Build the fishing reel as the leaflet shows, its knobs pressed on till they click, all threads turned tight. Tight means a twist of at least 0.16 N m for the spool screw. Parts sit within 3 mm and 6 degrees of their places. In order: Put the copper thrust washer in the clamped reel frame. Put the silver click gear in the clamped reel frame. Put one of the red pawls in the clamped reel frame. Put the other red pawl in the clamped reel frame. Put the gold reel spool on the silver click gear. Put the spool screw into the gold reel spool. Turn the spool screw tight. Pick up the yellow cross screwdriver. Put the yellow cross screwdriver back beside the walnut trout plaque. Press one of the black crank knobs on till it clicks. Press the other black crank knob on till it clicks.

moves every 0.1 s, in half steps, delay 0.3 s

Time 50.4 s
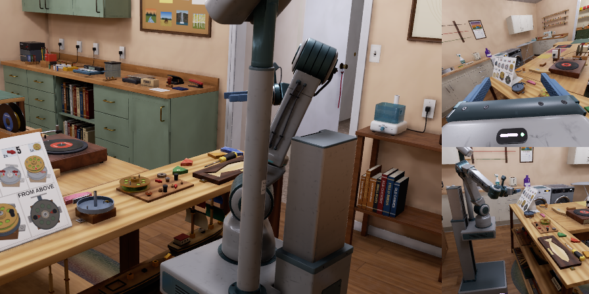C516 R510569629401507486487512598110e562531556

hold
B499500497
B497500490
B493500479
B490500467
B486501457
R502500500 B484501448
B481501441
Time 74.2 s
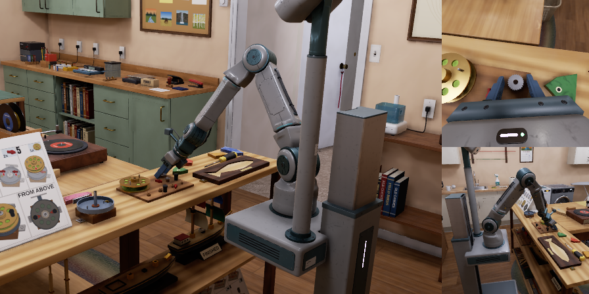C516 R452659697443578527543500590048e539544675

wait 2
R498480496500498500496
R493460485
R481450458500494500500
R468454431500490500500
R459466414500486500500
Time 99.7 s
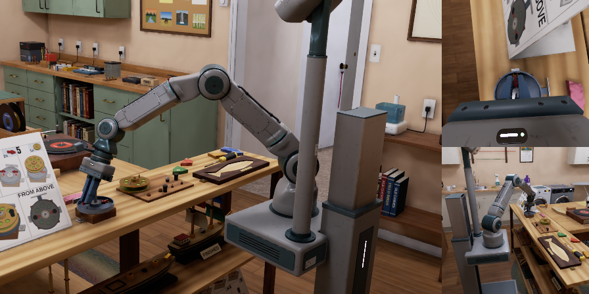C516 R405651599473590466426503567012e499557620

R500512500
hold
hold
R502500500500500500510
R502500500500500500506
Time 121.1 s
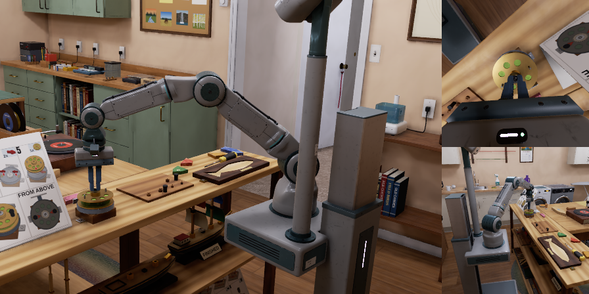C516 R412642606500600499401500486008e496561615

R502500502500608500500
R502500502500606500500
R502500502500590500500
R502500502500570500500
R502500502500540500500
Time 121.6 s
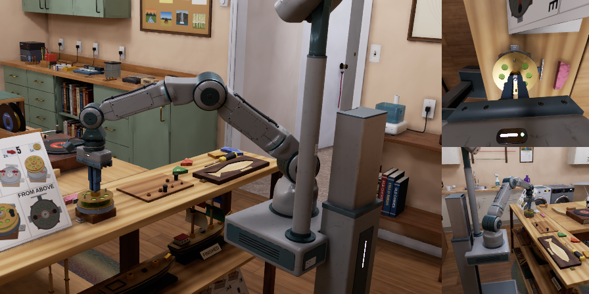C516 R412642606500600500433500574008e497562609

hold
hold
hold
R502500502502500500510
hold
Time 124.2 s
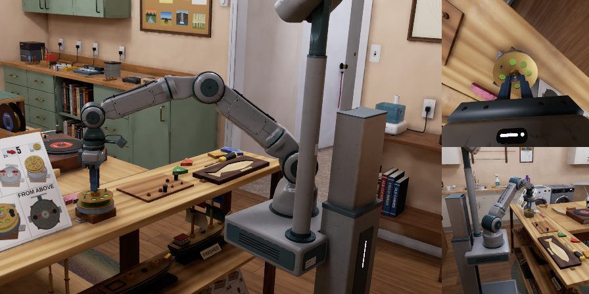C516 R412641607500600500522500402018e495562626

R502500500500390500500
R502500500500388500500
R500500500500388500500
R500500500500388500500
R500500500500388500500
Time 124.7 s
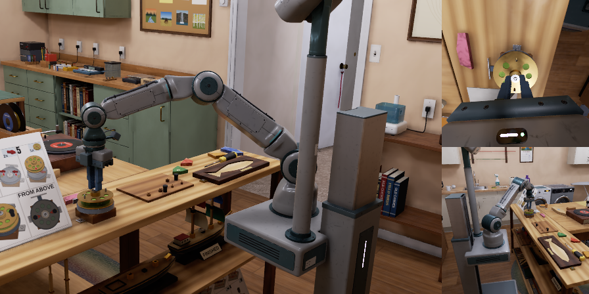C516 R412641607500600500594500467018e494563632

R500500502500388500500
R500500502502390500500
R502500500502398500500
R502500500500416500500e494514522
R500500500498442500500
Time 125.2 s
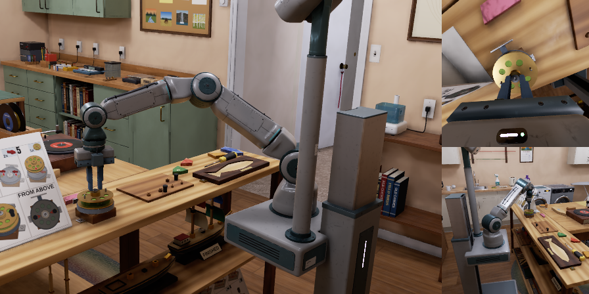C516 R412641607500600500578500563018e492567638

R500500500500474500500
R500500498
R500500498500500500500
hold
hold
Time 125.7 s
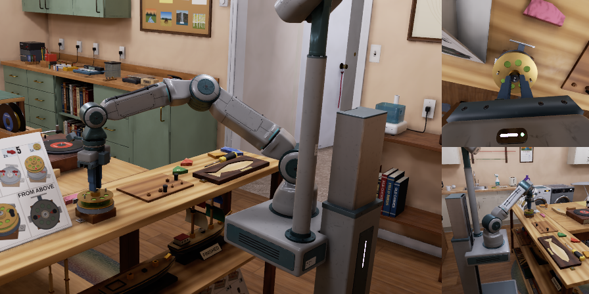C516 R412641607500600500534500594018e491569641

R500500500
R500502500500500500489
hold
R500502500
hold
R500502500500508500500
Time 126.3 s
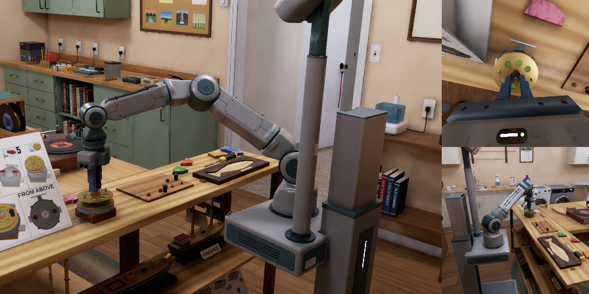C516 R412641607500600500534500594008e491569641

R500502500500544500500
R500502500500582500500
R500502500500602500500
R500502500500606500500
R500502500500606500500
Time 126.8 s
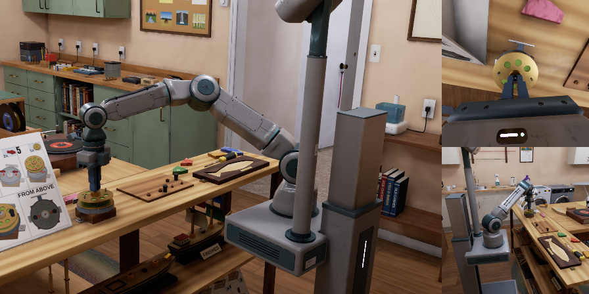C516 R412641607500600500553500585008e492568639

R500500502500606500500
R500500502500606500500
R500500502500606500500
R500500500500606500500
R500500500500606500500
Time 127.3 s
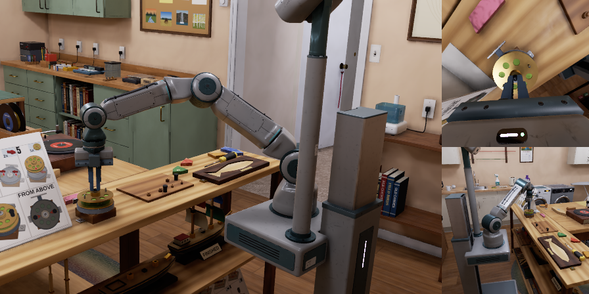C516 R412641606500600500600500506008e493565634

R500500500500606500500
R500500500500604500500
R500500500500604500500
R500500500500606500500
R500500500500606500500
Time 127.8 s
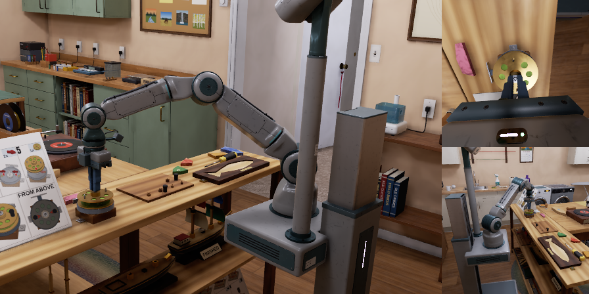C516 R412641607500600500562500421008e494562627

R500500500500606500500
R500500500500606500500
R500500500500606500500
R500500500500606502500
R500500500500606502500
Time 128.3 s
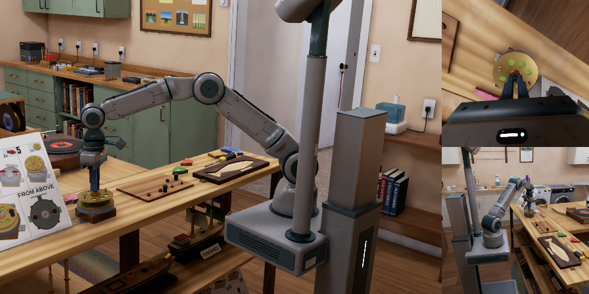C516 R412642607500600500471500404008e495561621

R500500500498606500500
R500500500498606500500
R500498500500604500500
R500498500500604500500
R500498500500606502500
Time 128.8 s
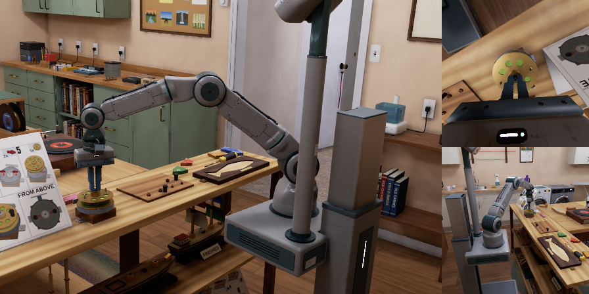C516 R412642607500600500405500470008e496561615

R500498500500604502500
R500498500500588500500
R500498500500568500500
R500498500500540500500
hold
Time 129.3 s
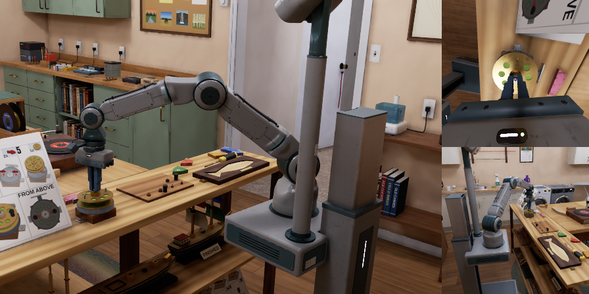C516 R412642607500600500419500559008e497562610

hold
hold
hold
R500498500500500502510
hold
hold
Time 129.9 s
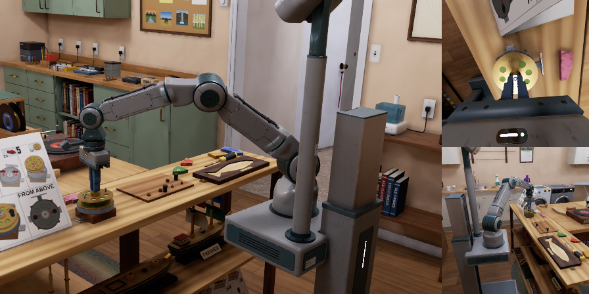C516 R412642607501600500436500577008e497562608

hold
R500500502500492500500
R500500502500458500500
R500498500500418498500
R500498500502398498500
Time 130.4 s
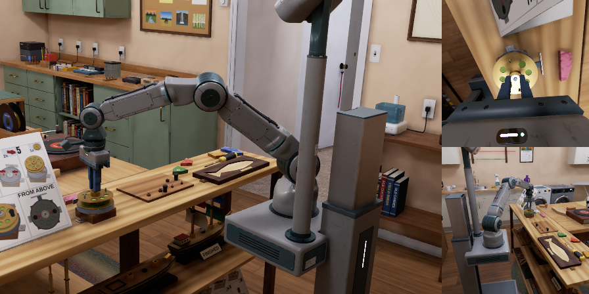C516 R412642606500600500436500577018e497562608

R502498500502396500500
R502498500500394500500
R500498502500394500500
R500500502500394500500
R500498500500394500500
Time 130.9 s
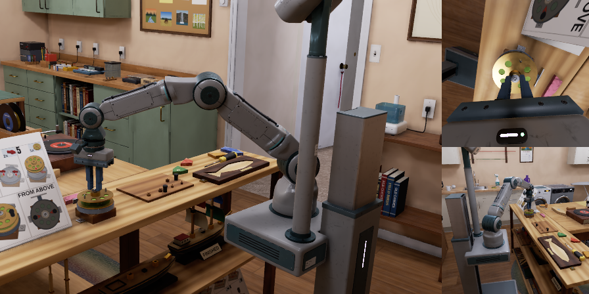C516 R412641607500600500401500510018e497561614

R500498500500396500500
R500500500500396498500
R502502500502394498500
R502500500500394500500
R500500500500394500500
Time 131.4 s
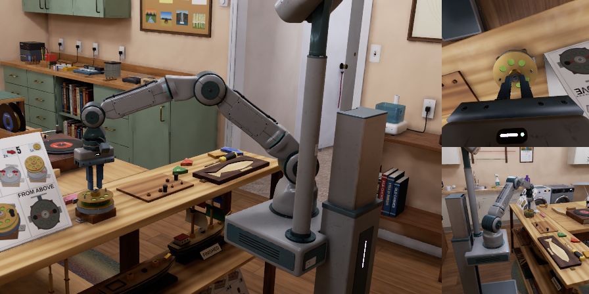C516 R412641607500600500435500424018e496561620

R500500500500396500500
R500500500500396500500
R502498500500394500500
R500500500500394500500
R500500500500394500500
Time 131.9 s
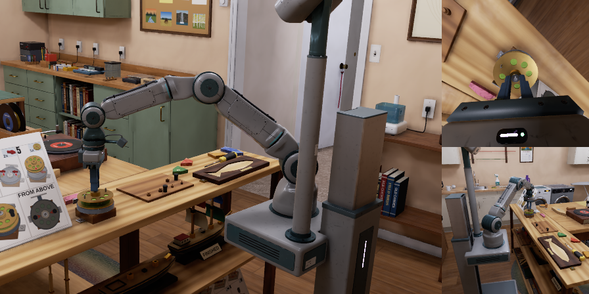C516 R412641607500600500525500403018e495562626

R500500500500396500500
R502500500500396500500
R500500500502394500500
R500500500502394500500
R500500500500394500500
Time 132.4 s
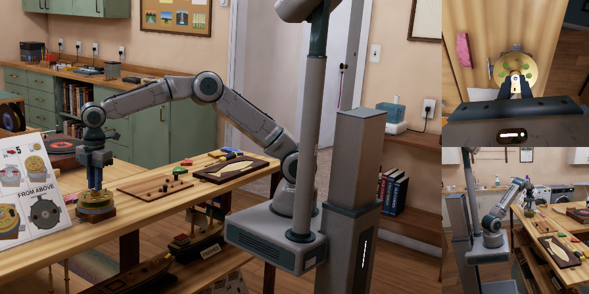C516 R412641607500600500594500465018e494564632

R500500500500394500500
R502500500500394500500e494514528
R502500500500398500500
R500500502500412500500
R500500500500432500500
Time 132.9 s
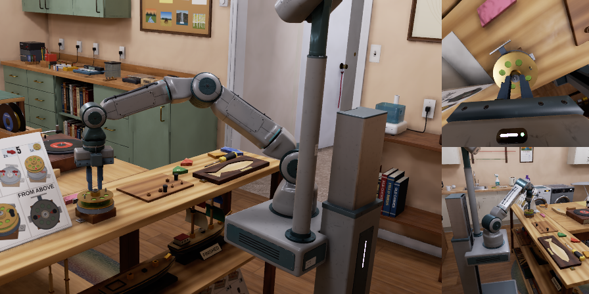C516 R411641607500600500582500557018e492567638

R500500500500462500500
R500500500500486500500
hold
hold
R502502500
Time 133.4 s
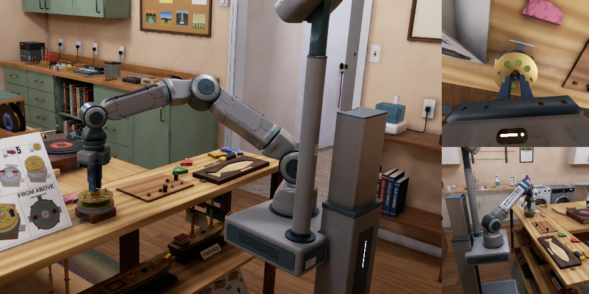C516 R412641607500600500535500594018e491569641

R502506500500500500489
hold
hold
hold
R500502500500508500500
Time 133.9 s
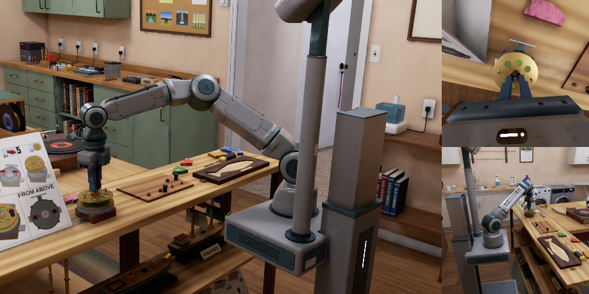C516 R412641607500600500535500594008e491569641

R500502500500544500500
R500502500498582500500
R500502500498602500500
R500502502500606500500
R500502502500606498500
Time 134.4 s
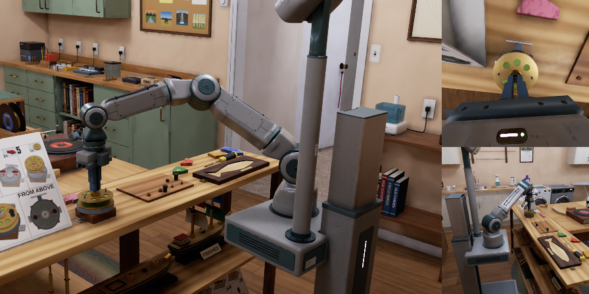C516 R412641607500600500561500579008e492567639

R500502502500606500500
R500502502500606500500
R500502502500606500500
R500502502500606498500
R502502502500606500500
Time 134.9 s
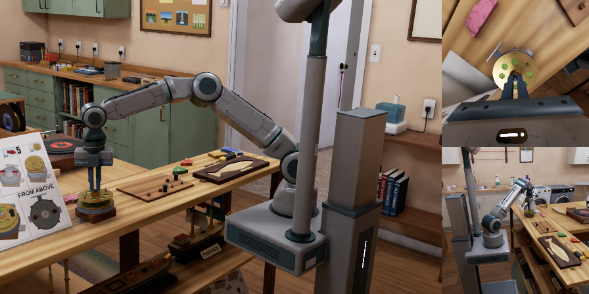C516 R412641606500600500600500496008e493564633

R502502502500606500500
R502502500500606500500
R502502500500606498500
R502502500500606498500
R502502500500606500500
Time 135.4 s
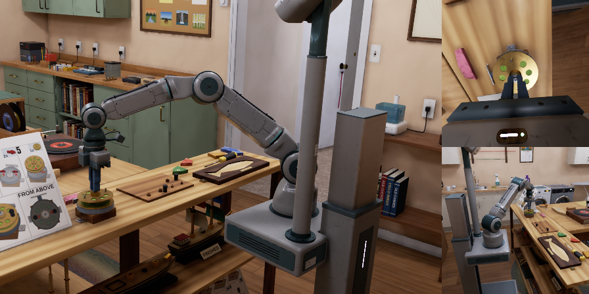C516 R411641606499600500553500415008e495562628

R502500500500604500500
R502500500500604500500
R502500500500606500500
R502500500500606500500
R502500500498606500500
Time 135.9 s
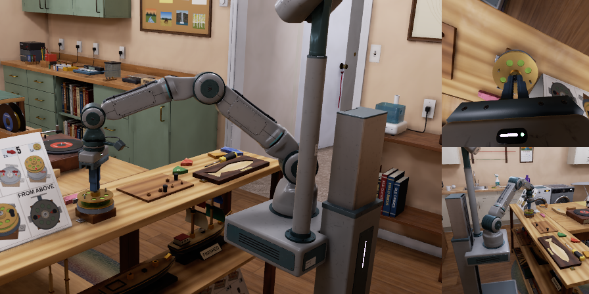C516 R412642607500600500461500408008e496561621

R500500500498606500500
R500500500500606500500
R500500500500606500500
R500500500500606500500
R500500500500604500500
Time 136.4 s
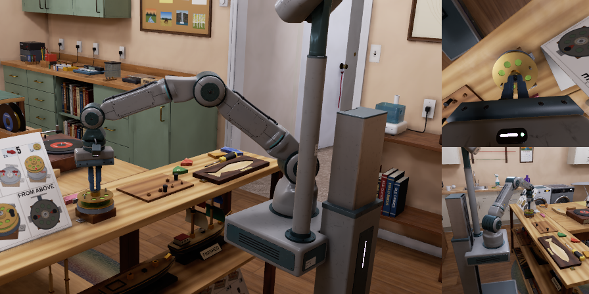C516 R412642607500600500402500480008e496561615

R500500500500602502500
R500500500500588502500
R500500500500570500500
R500500500500540500500
hold
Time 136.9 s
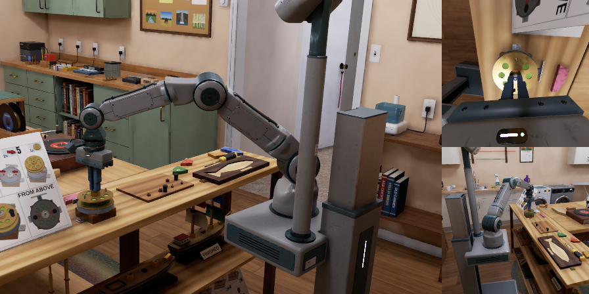C516 R412642607500600500424500565008e497562609

hold
R500500500500500500510
hold
R500500500
hold
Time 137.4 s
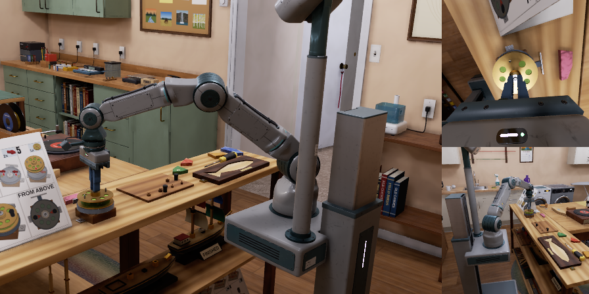C516 R412642607500600500437500578018e497562608

R500500500500492500500
R500498500500456500500
R500498502500418500500
R500498502500398500500
R500498500500396500500
R500498500500394500500
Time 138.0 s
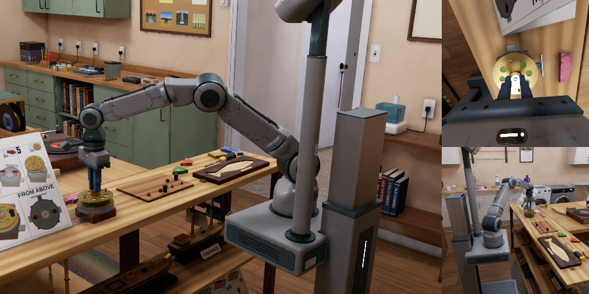C516 R412642606500600500422500563018e497562610

R502498500500394500500
R502498500500394500500
R500498500500394500500
R500500500502396500500
R500500502502396498500
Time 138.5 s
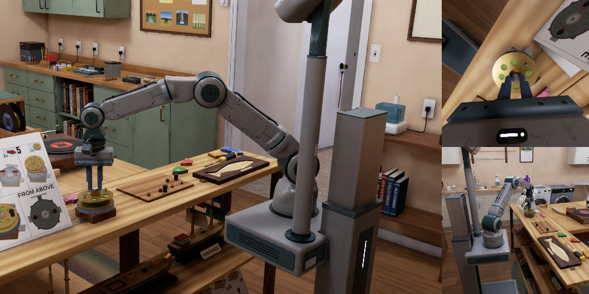C516 R412641606500600500404500472018e497561616

R500500500500394498500
R500500500500394500500
R502500500500394500500
R502500500500394500500
R500500500500394500500
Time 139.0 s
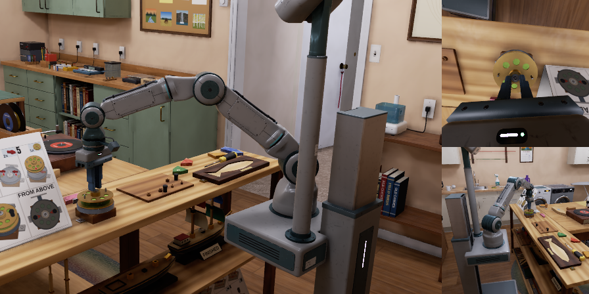C516 R411641607500600500468500405018e495561622

R500500500500396500500
R502500500500396500500
R500500500500394500500
R500500500502394500500
R500500500502394500500
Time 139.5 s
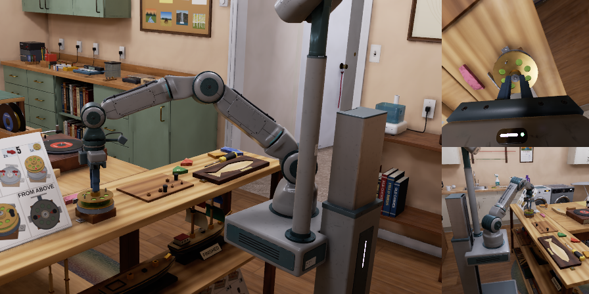C516 R412641606500600500559500419018e495562628

R502500500500394500500
R500500502500394500500
R500500500500394500500
R500500500500396500500
R500500500500396500500
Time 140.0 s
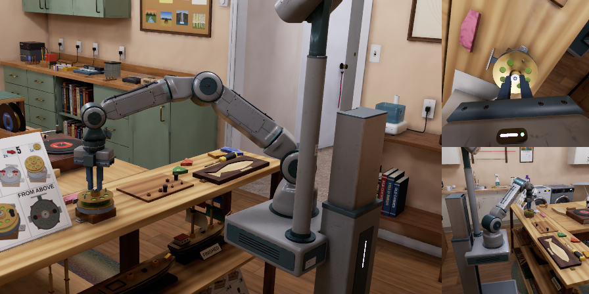C516 R412641607500600500600500503018e493565634

R502500500500398500500e492514525
R502500498500410500500
R500500500500430500500
R500500500500460500500
hold
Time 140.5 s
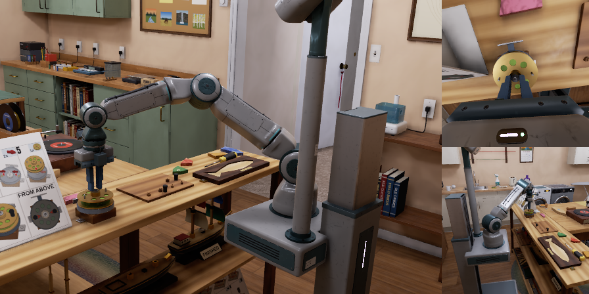C516 R412641607500600500557500582018e492568640

hold
hold
R500502500
R500504500500500500490
hold
hold
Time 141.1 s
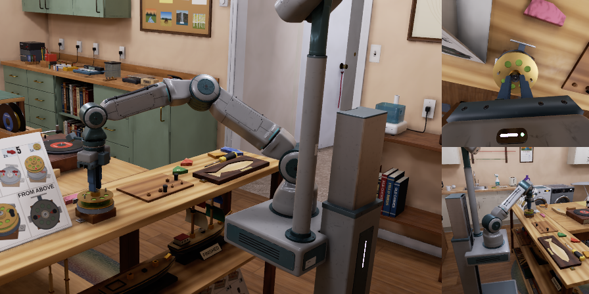C516 R412641607500600500535500594018e491569641

R502500500500500500497
R502500500500508500500
R502500500500544500500
R502500500500582500500
R500500500500602500500
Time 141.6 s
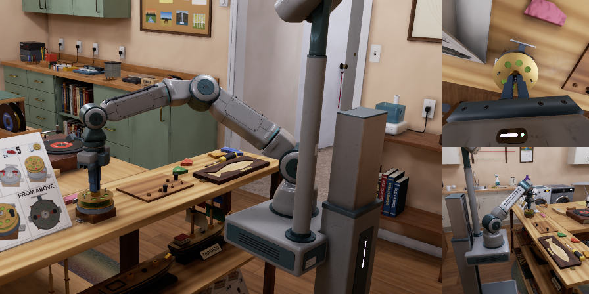C516 R412642607500600500535500594008e491568641

R500500500500606500500
R500500500500606500500
R500500500500606500500
R500500500500606500500
R500500502500606500500
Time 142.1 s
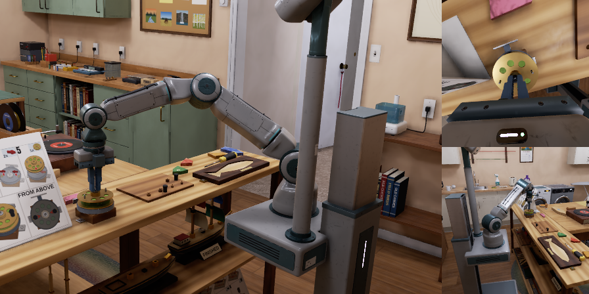C516 R412642607500600500591500542008e493566636

R500500502500606500500
R500500500500606500500
R500500500500606500500
R500500500500606500500
R500500500500606502500
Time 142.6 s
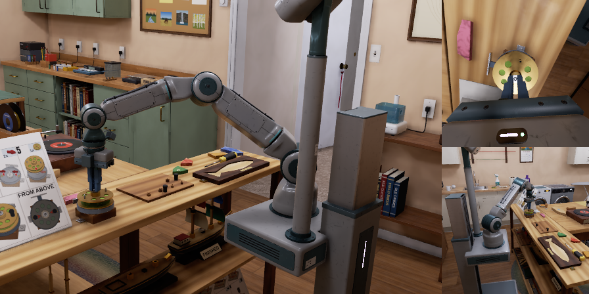C516 R412642607500600500586500450008e494563630

R500500500500604502500
R500500500500604500500
R500500500500606500500
R500500502500606500500
R500498502498606500500
